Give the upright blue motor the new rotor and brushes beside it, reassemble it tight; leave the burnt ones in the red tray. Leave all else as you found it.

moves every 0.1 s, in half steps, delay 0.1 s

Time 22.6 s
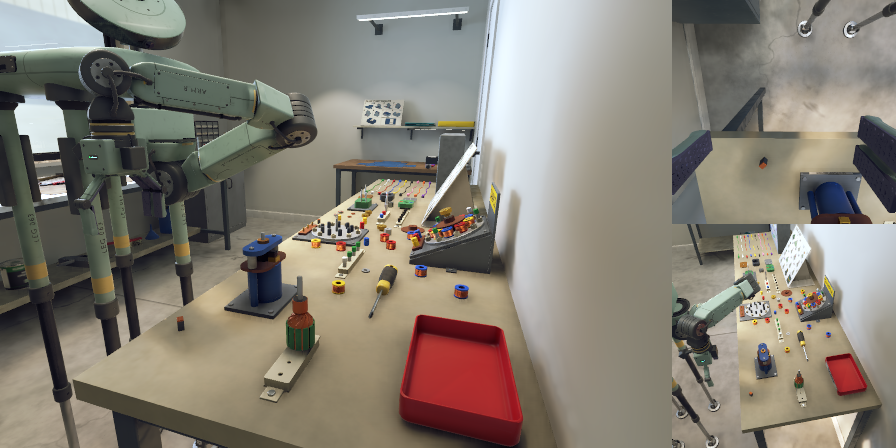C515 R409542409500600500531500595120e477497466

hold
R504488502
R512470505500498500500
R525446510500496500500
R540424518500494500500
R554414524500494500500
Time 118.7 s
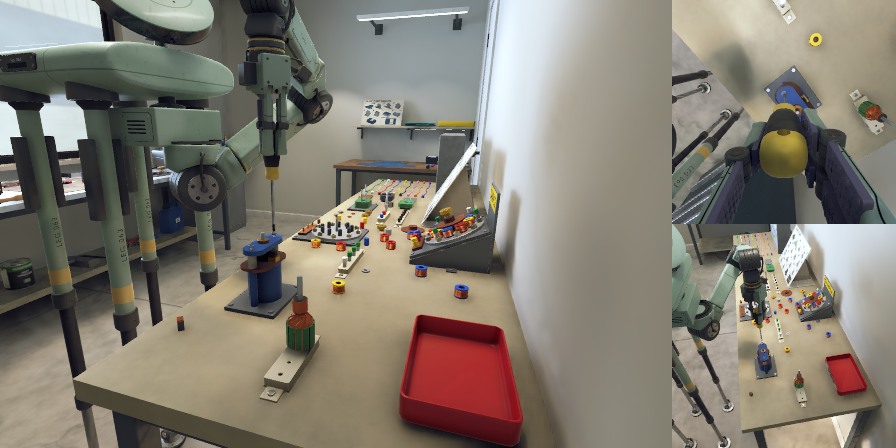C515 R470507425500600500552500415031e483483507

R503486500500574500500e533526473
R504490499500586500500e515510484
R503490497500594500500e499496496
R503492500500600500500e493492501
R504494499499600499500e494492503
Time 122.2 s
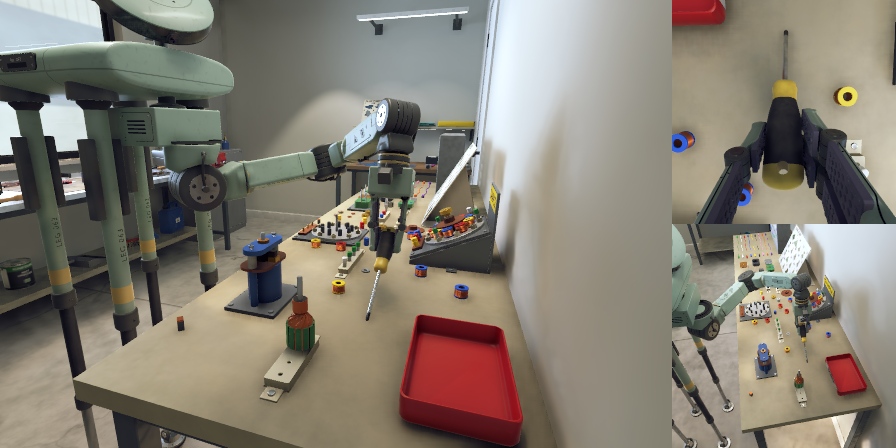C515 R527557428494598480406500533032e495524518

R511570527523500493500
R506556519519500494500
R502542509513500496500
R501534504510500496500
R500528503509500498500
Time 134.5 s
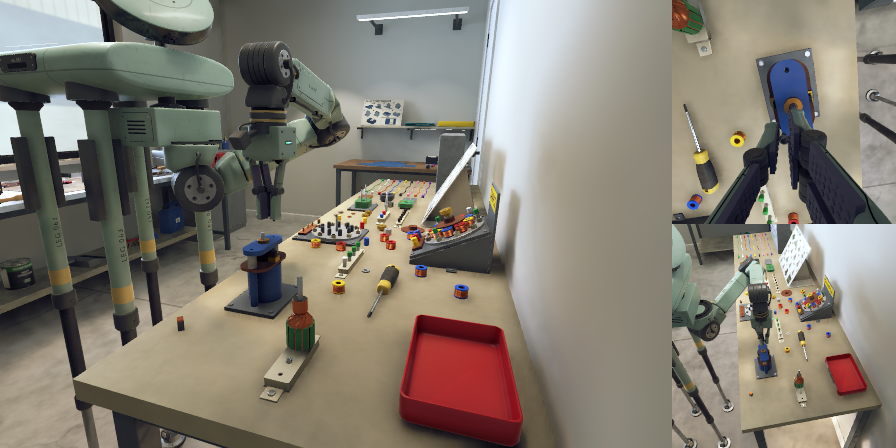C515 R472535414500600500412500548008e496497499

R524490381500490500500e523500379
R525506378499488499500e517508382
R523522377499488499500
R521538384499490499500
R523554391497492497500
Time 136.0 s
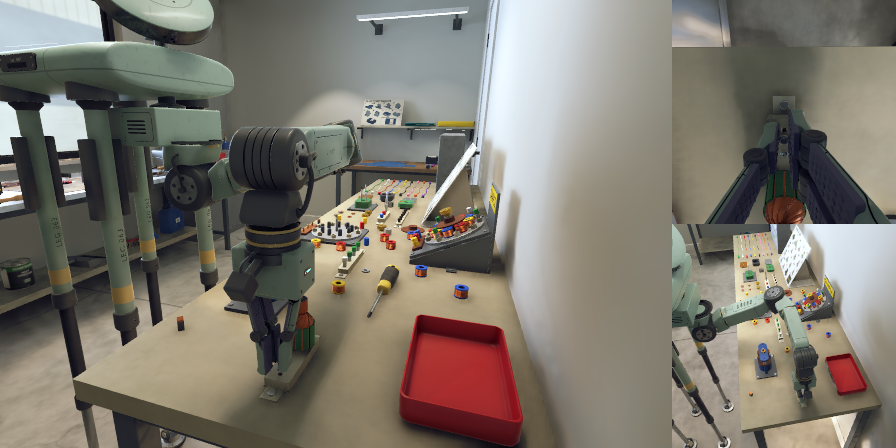C515 R483569355500600501405499532008e501509443

R500506500
R500512500499498499500
R500512500
R500508500
R500506500
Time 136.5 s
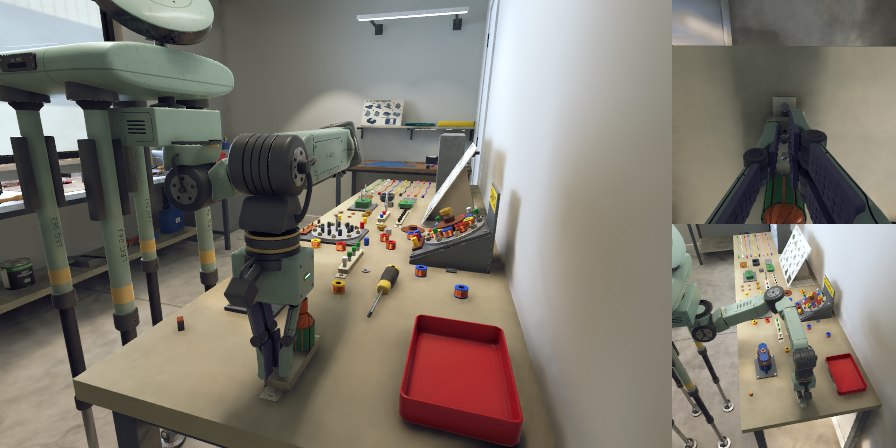C515 R483571355500600500405500531008e501510443

R500506500
hold
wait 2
R500502500
R500504500
R500504500
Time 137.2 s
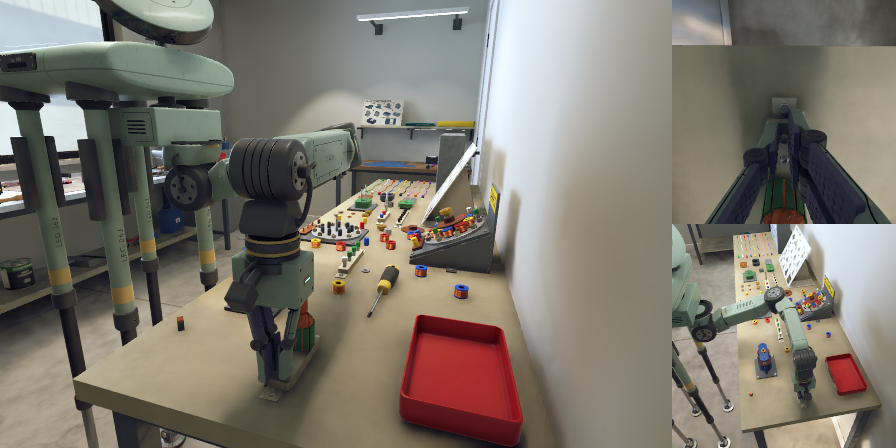C515 R483572355500600500405500531008e501511443

R500504500500500500512
R500502500
hold
hold
R500498500
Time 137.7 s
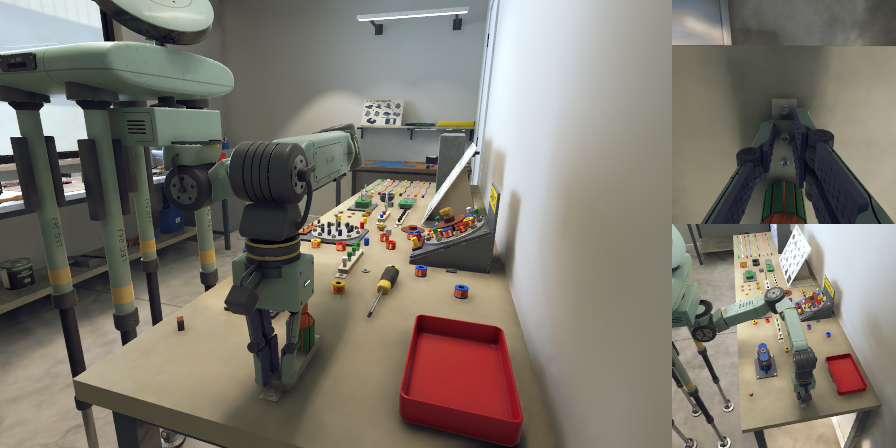C515 R483573355500600500405500531020e501511443

R500486500
R500470500500500500536
R498444504
R497422511
R494408527
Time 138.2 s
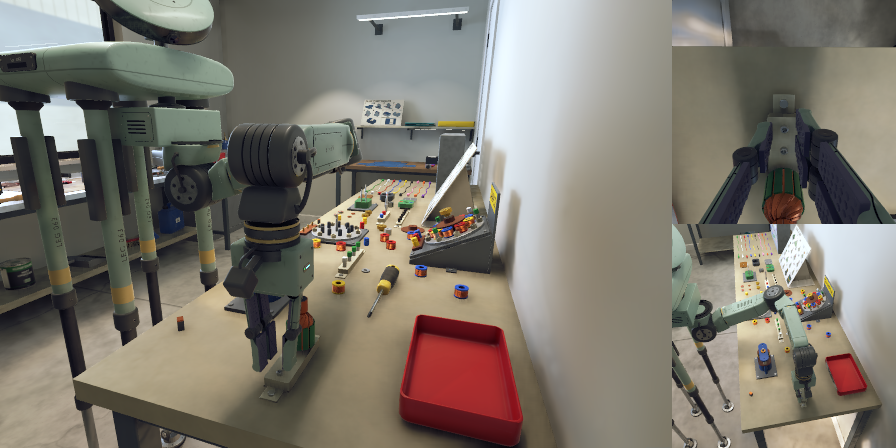C515 R483566355500600500405500531024e501508444

R489404542
R484410560
R481420574501500501500
R477434585
R475446595
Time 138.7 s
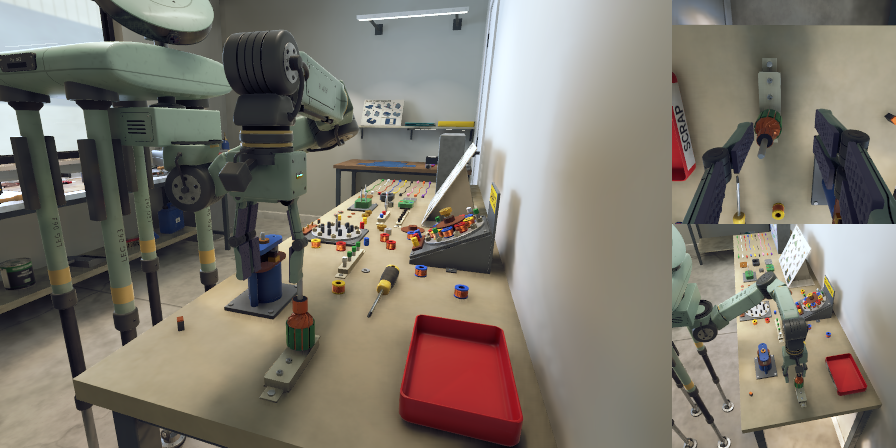C515 R480541368500600499405500531056e499496456

R472460603
R473474605
R472488606
R472500609
R473518605
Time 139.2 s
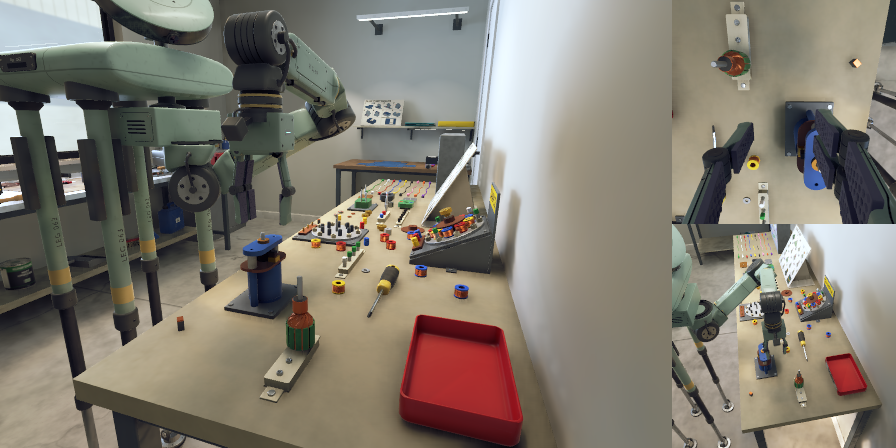C515 R473532396500600499405501531056e497492480

R477534591
R484542560
R493538528
R495524510
R499508501
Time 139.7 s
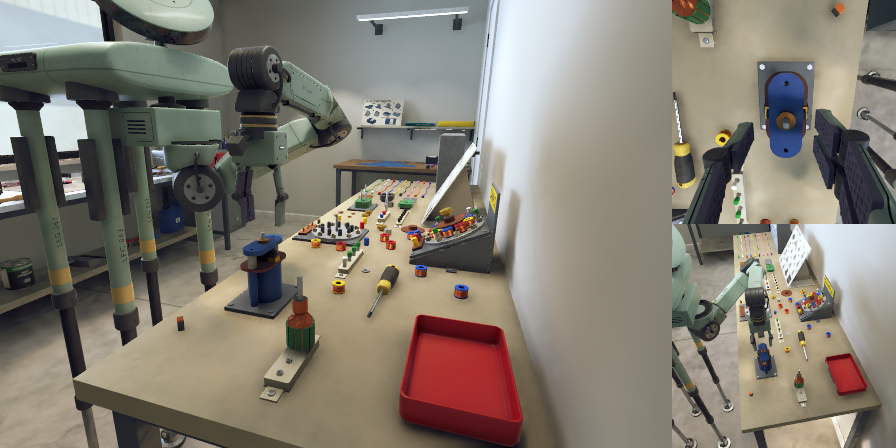C515 R468539415500600499405500531056e496498499

R500502500
hold
R500502500
R500514500
R500530500
R500538500
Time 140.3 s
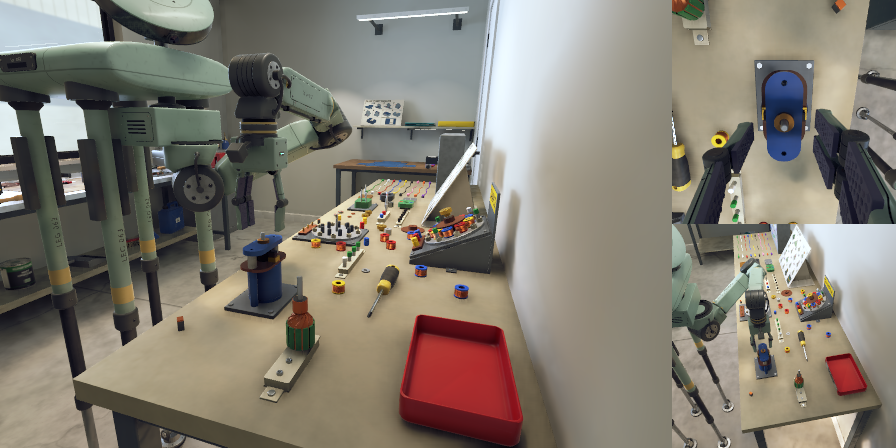C515 R468542416500600500405500531056e497499499

R501536499
R500526500
R500512500500500500478
hold
hold
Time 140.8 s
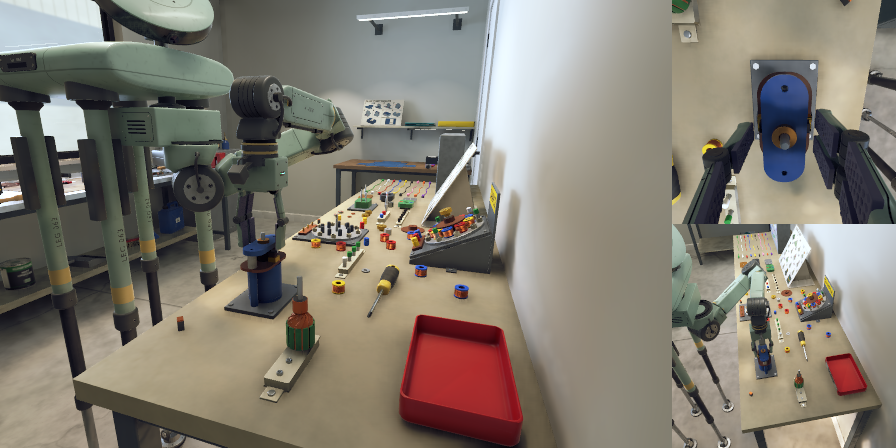C515 R468549416500600500405500531056e498502500

hold
hold
hold
hold
hold
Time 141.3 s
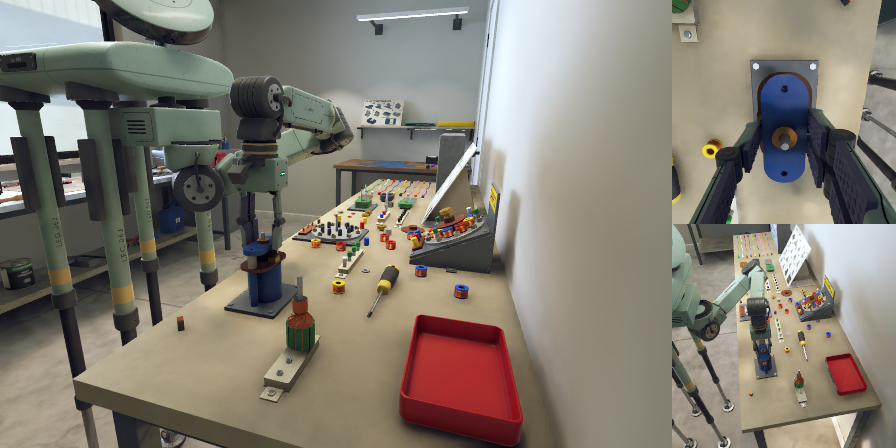C515 R468549416500600500405500531040e498502500

hold
hold
R500498500
R500484500
R500466500
R500454500
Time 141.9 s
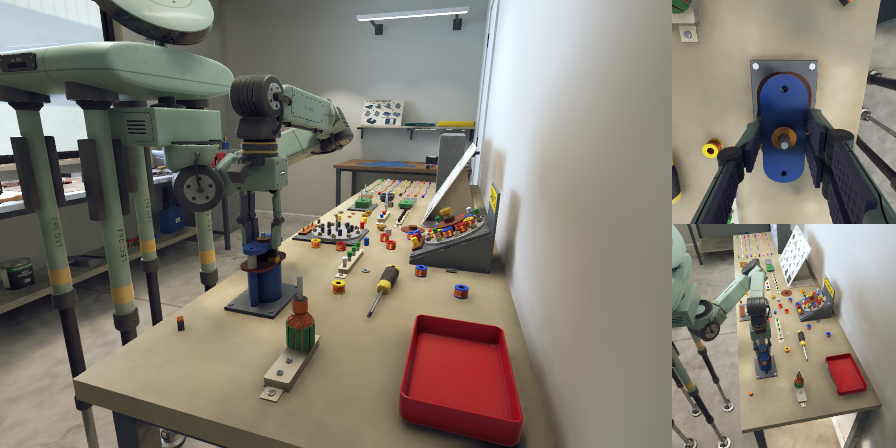C515 R468548416500600500405500531040e498502500

R500450497
R495452480
R492462459
R487478429
R482498406e519492396
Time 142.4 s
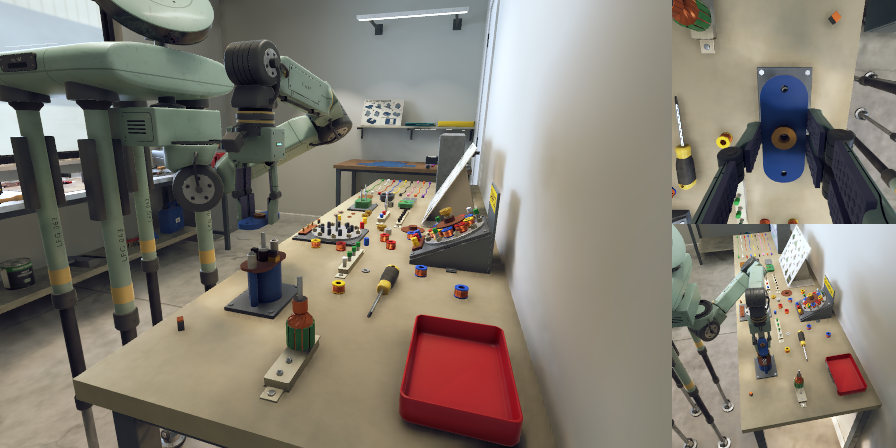C515 R467536411500600500405499531040e496495494

R482528400e528522388
R484556404e522528399
R485580424
R489594443
R492604461
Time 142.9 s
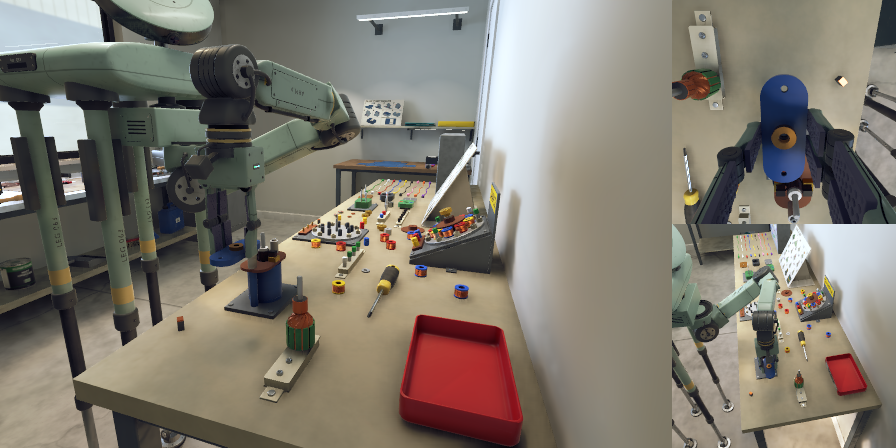C515 R462546387500600501405499531040e501497467

R494604476
R498590489
R499572496
R500550500
R499536501
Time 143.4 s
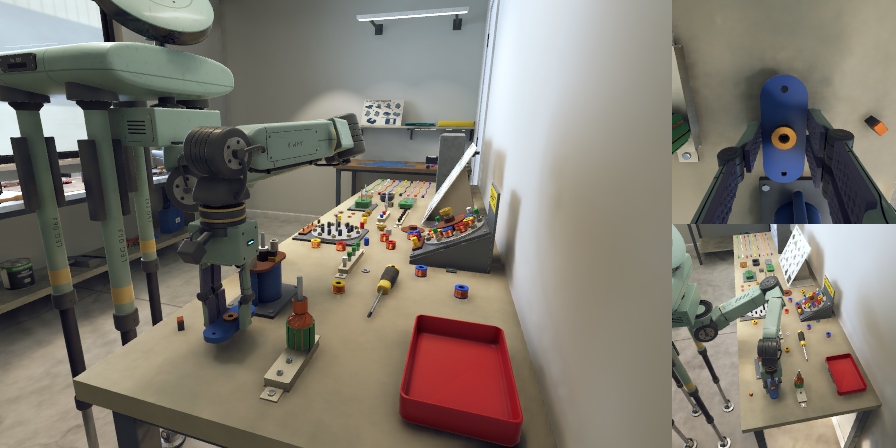C515 R461571380500600500405500531040e504507460

R500520500
R500510500
hold
hold
R500500500500500500516
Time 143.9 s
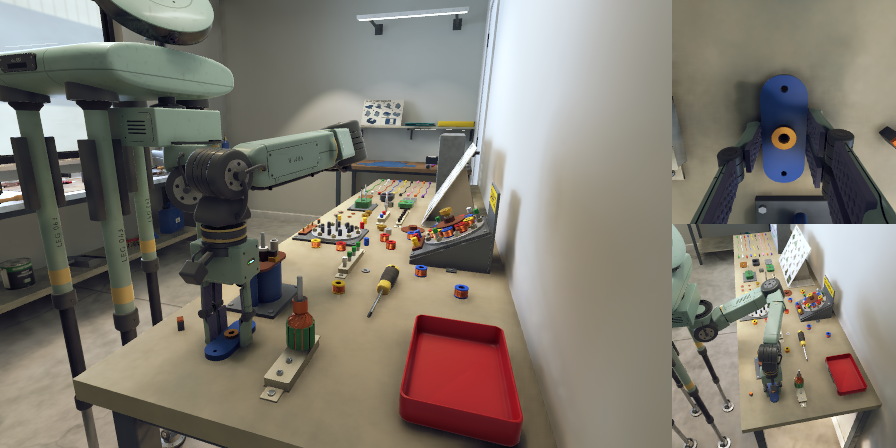C515 R461576380500600500405500531040e505509459

hold
hold
hold
hold
hold
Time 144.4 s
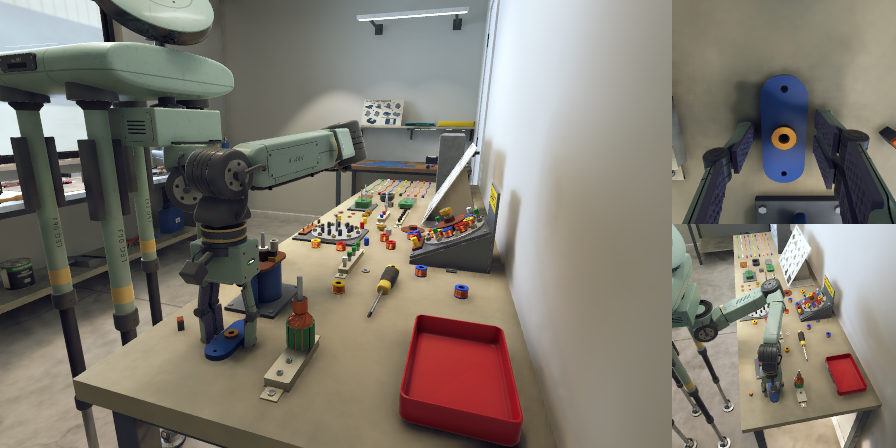C515 R461576380500600500405500531056e505509459

R500496500
R500480500
R500456503500500500474
R501430507
R503410516
R508400536
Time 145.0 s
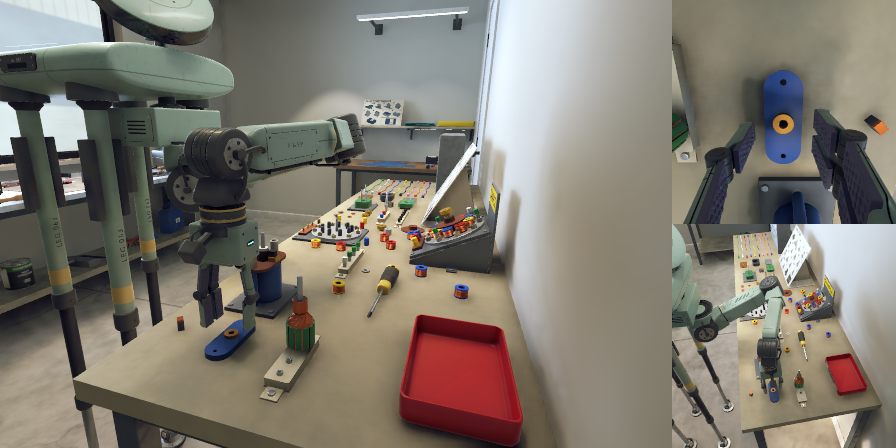C515 R461567381500600500405500531051e503505461

R513396556
R517408576
R519424593e491492592
R523440606e492508604
R525460615
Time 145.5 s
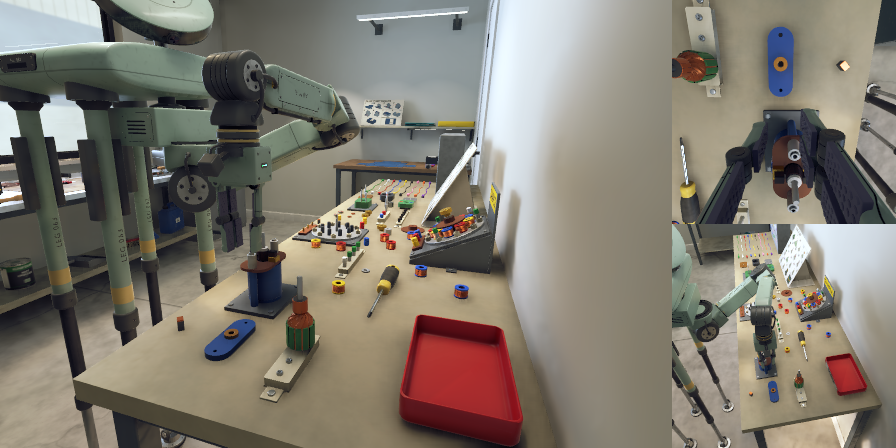C515 R465542397500600499405500531030e501498479

R525490615
R523518606e473534613
R515536567e470514583
R507542534e481508547
R501530513
